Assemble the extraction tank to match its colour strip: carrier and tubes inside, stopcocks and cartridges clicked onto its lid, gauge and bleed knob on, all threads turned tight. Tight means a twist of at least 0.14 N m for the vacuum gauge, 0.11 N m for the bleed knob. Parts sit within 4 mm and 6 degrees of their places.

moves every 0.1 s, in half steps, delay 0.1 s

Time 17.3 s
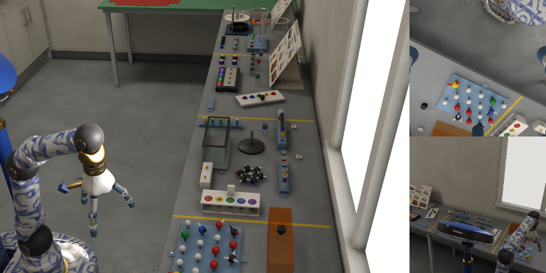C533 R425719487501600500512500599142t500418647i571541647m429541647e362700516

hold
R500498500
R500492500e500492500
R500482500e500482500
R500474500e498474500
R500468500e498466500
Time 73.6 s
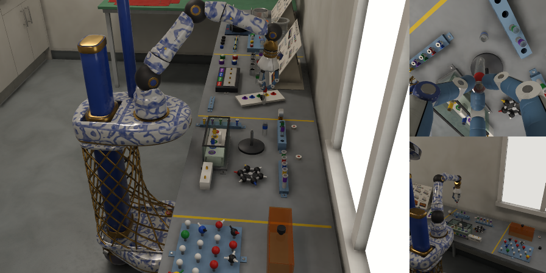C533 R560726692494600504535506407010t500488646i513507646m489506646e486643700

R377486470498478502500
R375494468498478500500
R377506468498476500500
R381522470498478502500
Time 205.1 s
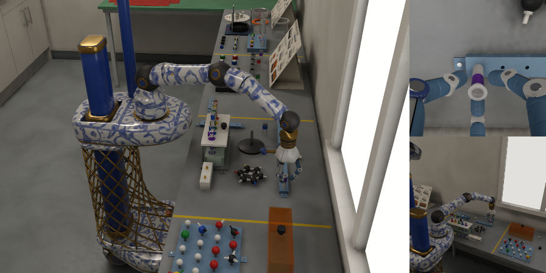C533 R575776594502600498560500580030t500477646i520511647m480511646e512689643

R500500500
Rt500502500i497499500m502499500
Rt500505500i495498500m504498500
Ri495497500
R500500500t500505500i495497500m504498500
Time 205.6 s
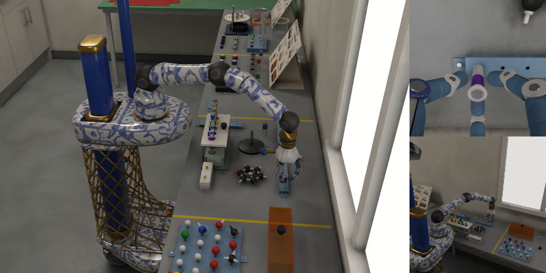C533 R575776594503600498560500580026t500479646i518510647m482511647e512689644

Rt500504500i495497500m504498500
Rt500504500i495497500m504497500
Rt500505500i495497500m504497500
Rt500501500i499499499m504497500
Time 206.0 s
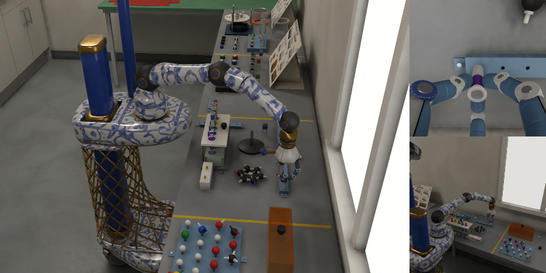C533 R575776594503600498560500580013t500485647i512507647m487508647e512689644

Rt500502499i495497497m504498498
Rt500506496i490494494m508495495
Rt500511495i485492492m513493492
Rt500511494i486492491m513493492
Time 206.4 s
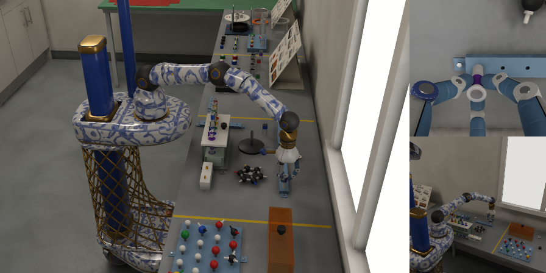C533 R575776594503600498560500580011t500485647i511506647m488507647e512689644

R500496500i487492492
R500476500
R496452502m512493493
R483426511500498500500e490438523
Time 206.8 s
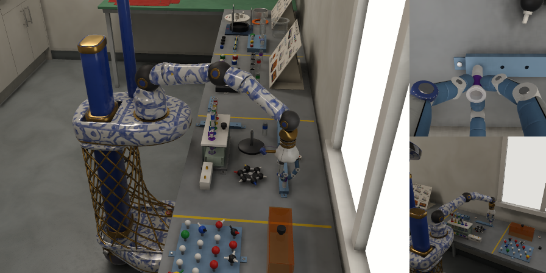C533 R575772594503600498560500580010t500486646i510506646m489507646e511685644

R466408521500494500500e479410536
R445406535500488500500e464390545
R426414546502482502500i488491493e450384550
R414426553502478504500e440390551
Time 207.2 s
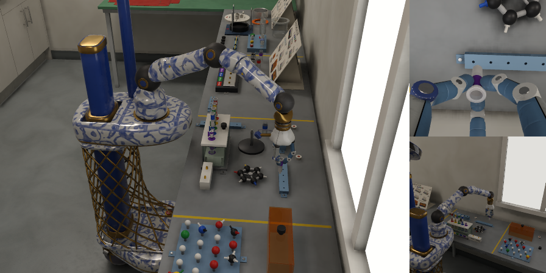C533 R568756599504600498556500583010t500486646i510506646m489507646e507669651

R410436554500478504500e432400550
R406442556500478502500e424410546
R404446558500478502500
R403448560500476504500
